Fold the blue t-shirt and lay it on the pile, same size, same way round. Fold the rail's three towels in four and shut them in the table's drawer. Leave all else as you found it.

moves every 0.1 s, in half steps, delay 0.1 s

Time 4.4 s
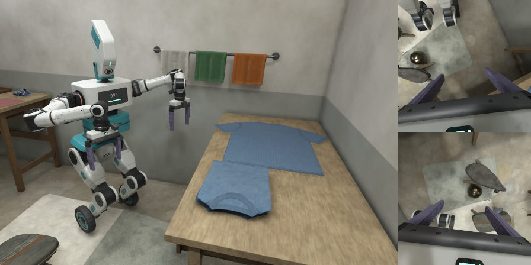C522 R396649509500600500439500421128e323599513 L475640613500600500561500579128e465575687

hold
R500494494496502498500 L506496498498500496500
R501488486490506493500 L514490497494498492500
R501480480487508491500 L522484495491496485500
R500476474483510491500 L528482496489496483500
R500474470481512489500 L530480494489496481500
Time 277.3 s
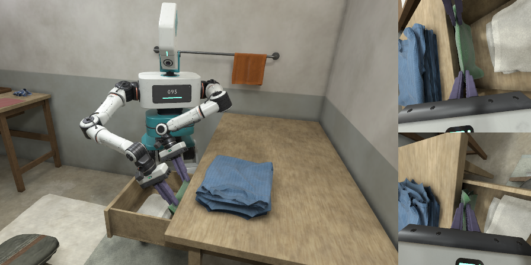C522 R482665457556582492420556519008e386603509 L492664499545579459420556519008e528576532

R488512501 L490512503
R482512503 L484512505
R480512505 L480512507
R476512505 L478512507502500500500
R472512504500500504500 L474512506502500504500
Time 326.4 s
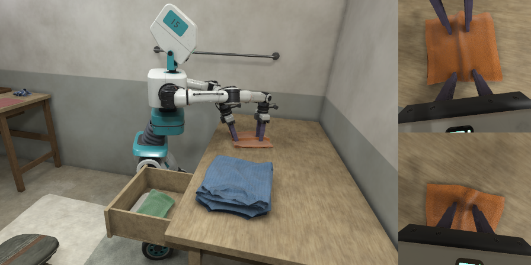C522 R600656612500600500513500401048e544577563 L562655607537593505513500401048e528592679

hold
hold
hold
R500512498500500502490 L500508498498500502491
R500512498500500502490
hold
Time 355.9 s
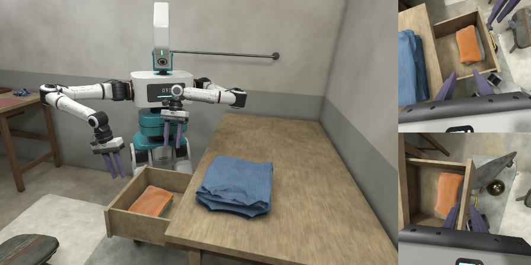C522 R417653489527596493406528522033e335574530 L474631525493594466407506536053e553577556

R476520527499500490500 L576468533502508498500
R482536525499500490500 L580468533502508498505
R487554523498500492500 L582470533502506496500
R489568519498500492500 L582470531504506496500
R491570515498500492500 L582472531504508498500
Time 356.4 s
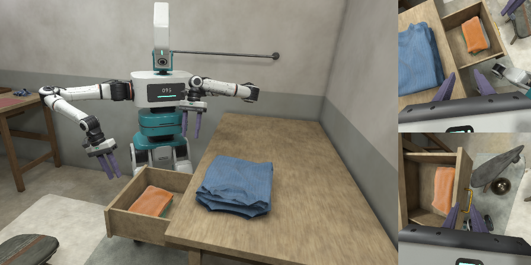C522 R410661496536593491410537521033e326579543 L496621534493595468410508542058e571574574

R493564510498500492497 L582474531502508498505
R500554504 L580476531502506498500
R506544500 L578476529502506496500
R512538499 L577476527502506496500
R514534497e516510475 L573478524502506498505
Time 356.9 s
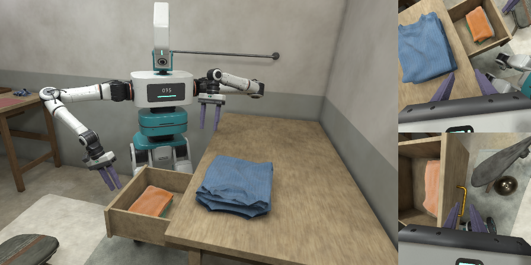C522 R410677499541591490412542521030e327581542 L518614542492595471413508549063e583574600

R518532495e516514473 L567480524504508498500e510498569
R518528495e518510471 L561482522504508496500e507496558
R516524495 L553484519502506496500
R512520497 L543486517502506498500
R506512498 L525492510
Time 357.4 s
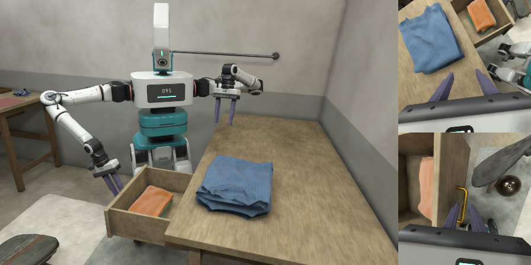C522 R415686497541591490412542521030e332583534 L536608549492596473417509555068e586575619

L510498503500500498503
hold
L498500500500500500500
hold
hold
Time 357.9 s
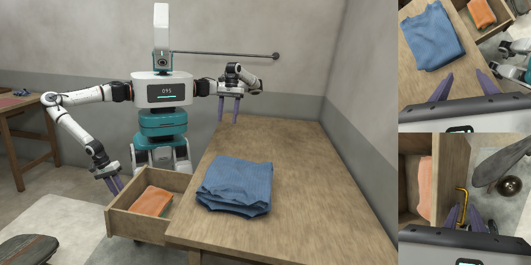C522 R415687497541591490412542521030e333584533 L539607550492596474418509556071e586575621

hold
R500500500500500500492
hold
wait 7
R500500500500500500492
hold
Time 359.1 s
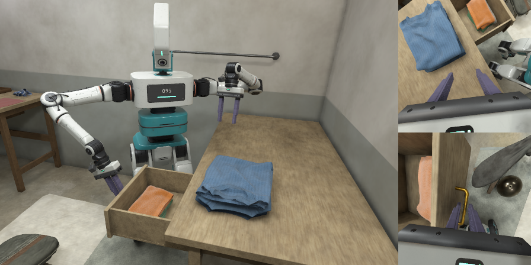C522 R415687497541591490412542521022e333584533 L539607550492596474418508556071e586575621

R500500500500500500494
hold
R500500500500500500496
hold
hold
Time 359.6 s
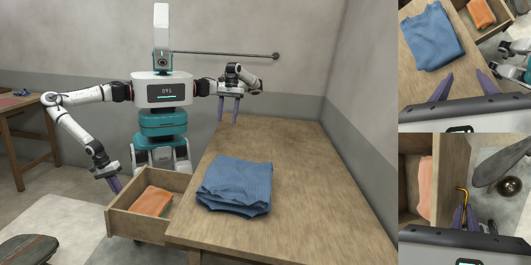C522 R415687497541591490412542520010e333584533 L539607550492596474418508556071e586575621

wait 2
R506500498
R510500499
R518500495
R528500494
R541500490
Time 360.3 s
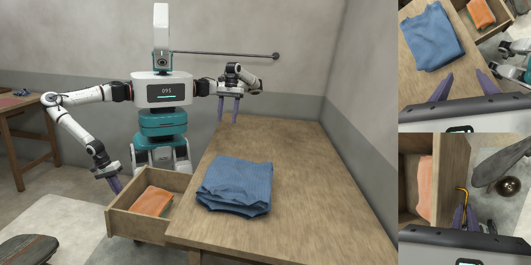C522 R416687497540591490411541520010e333584532 L539607550492596474418509556071e586575621

R547500489
R555500487
R559500486
R565500484
R569500484
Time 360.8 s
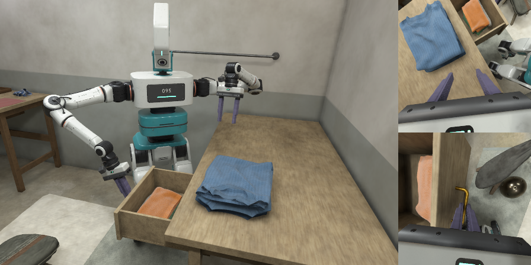C522 R427687494539591490411540520010e340585524 L539607550492596474418509556071e586575621

R573500482
R573500482
R575500482
R575500482
R575500482e556504467
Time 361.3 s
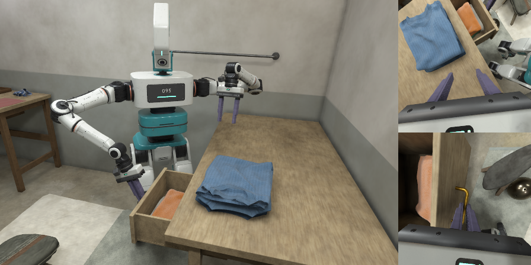C522 R444687491539591490411540520010e353588514 L539607550492596474418509556071e586575621

R575500482
R575500482
R575500482
R573500482
R575500482
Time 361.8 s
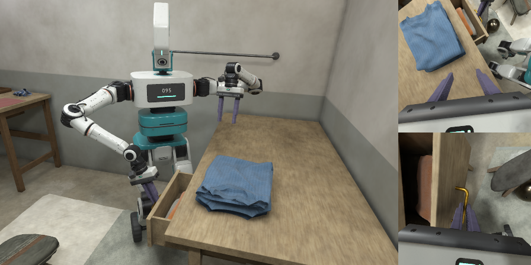C522 R461687487539592491411540520010e368589506 L539607550492596474418509556071e586574621

R573500482
R571500484
R565500484
R561500486
R555500487
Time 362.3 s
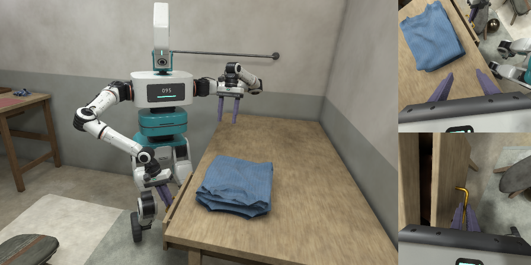C522 R476687483539592491411540520010e383592503 L539607550492596474418509556071e586574621

R551500489
R545500491
R539500490
R535500492
R531500492
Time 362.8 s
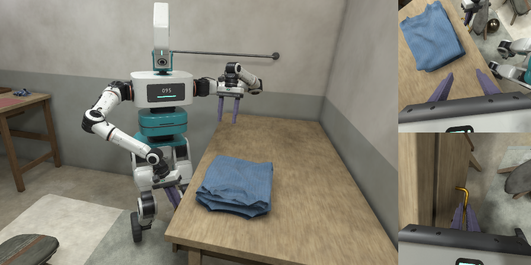C522 R485687481539591491411540520010e392594502 L539607550492596474418509556071e586574621

R528500494
R524500493
R522500495
R520500495
hold
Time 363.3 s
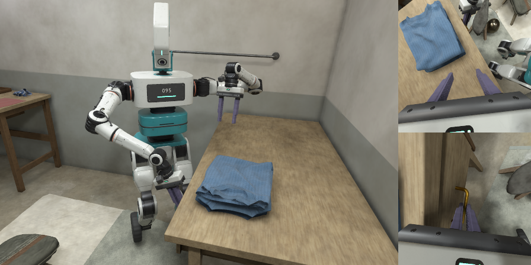C522 R488687480539591491411540520010e395594502 L539607550492596474418509556071e586574621

hold
R510500497
R504500498498502496514
R502498500
R500498500500502496520
R498496500
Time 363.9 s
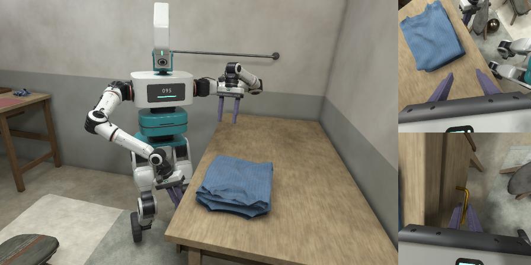C522 R489687480541591490411542520028e395594502 L539607550492596474418508556071e586575622

R494494500500500500500e496488498
R492482502
R488472503500500500503
R482464503
R478458505
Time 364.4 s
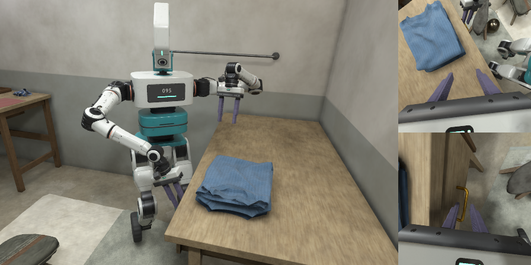C522 R486682481541591490412542521033e392591501 L539607550492596474418508556071e586575621

R478452507
R476450507500500500509
R474448506502504502500
R469446508504506506508
R465442512504508508500
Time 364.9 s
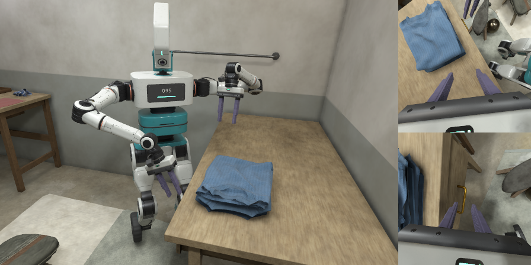C522 R479668482540591490412541523049e383583502 L539607550492596474418508556071e586575621

R461436514502508506508
R457432515502508506500
R455430515504508506508e467456512
R455430517504508506500e467458514
R455430517504506508508e465462516
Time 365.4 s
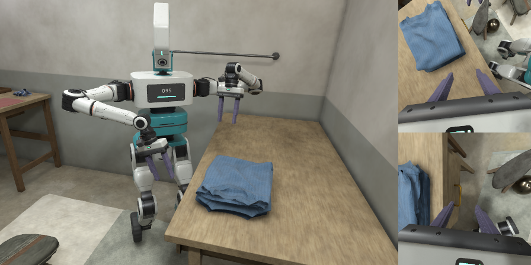C522 R466648487533594489412535531066e371570505 L539607550492596474418508556071e586574621

R455432517504506508500e465464518
R457436517504508506508e471468518
R461440516502508506500
R463444514502508506508
R467452512504508506500
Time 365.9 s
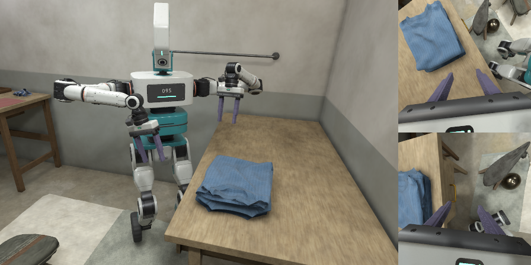C522 R454630491527596488412529538090e362562510 L539607550492596474418508556071e586575621

R473462510504506506500
R486478505502504504500
hold
hold
hold
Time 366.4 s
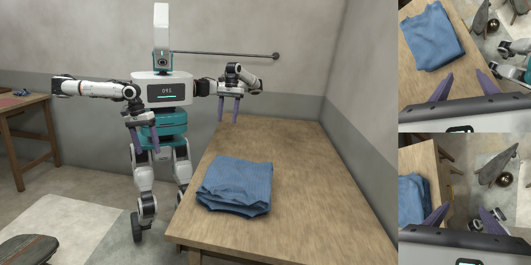C522 R451625493524596489413526541090e360560511 L539607550492596474418508556071e586575621

hold
R500500500
hold
hold
hold
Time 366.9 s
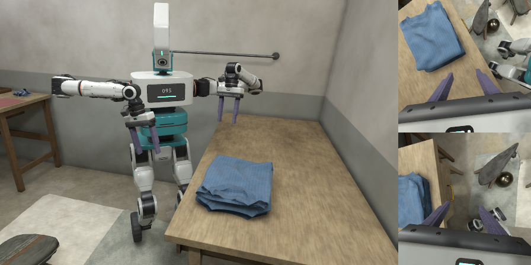C522 R451625493524596489413526541090e360560511 L539607550492596474418508556071e586575621

hold
hold
hold
hold
hold
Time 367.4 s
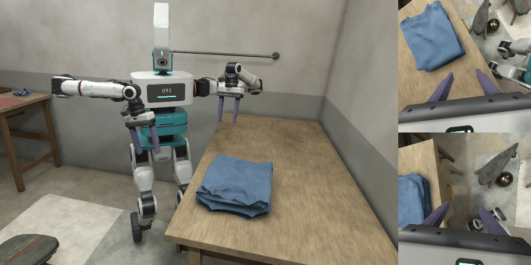C522 R451625493524596489413526541090e360560511 L539607550492596474418508556071e586575621

done
